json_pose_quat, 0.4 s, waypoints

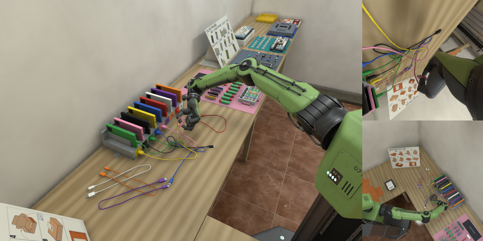R 390 -534 127, 87 50 -2, -41 69 -60, 1, tips 19 36 106, 18 59 108, 6 45 62, -10 43 55. Base. Camera 611 223 789, -22 -75 -63, -95 30 -2
{"arm": {"position": [0.390, -0.534, 0.127], "rotation": [0.698, -0.392, 0.598, -0.041], "gripper": 0.001, "thumb": [0.019, 0.036, 0.106], "index": [0.018, 0.059, 0.108], "middle": [0.006, 0.045, 0.062], "ring": [-0.010, 0.043, 0.055]}, "base": [0.000, 0.000, 0.000]}

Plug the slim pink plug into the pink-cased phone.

{"arm": {"position": [0.459, -0.492, 0.137], "rotation": [0.729, -0.489, 0.447, -0.171], "gripper": 0.000, "thumb": [0.020, 0.048, 0.100], "index": [0.021, 0.048, 0.102], "ring": [-0.010, 0.044, 0.055]}}
